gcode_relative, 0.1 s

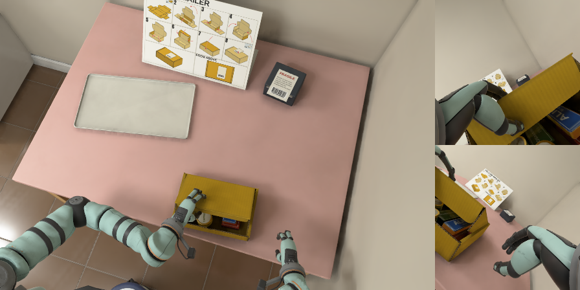R 585 -289 921, 18 26 -95, 90 35 26, 26, tips 13 20 105, 18 59 105, 4 58 105. L 556 -30 918, 55 -15 -82, -82 -30 -49, 40, tips 14 -12 105, 18 -64 106, 3 -66 106. Base. Camera 351 -233 2080, 31 21 -93, 56 -83 0

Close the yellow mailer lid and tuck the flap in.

T1 G91 G1 X0.0 Y0.0 Z0.0 A0.0 B0.0 C0.0 S26.1
T2 G91 G1 X-5.2 Y-2.0 Z-5.2 A1.9 B-2.3 C0.9 S24.9
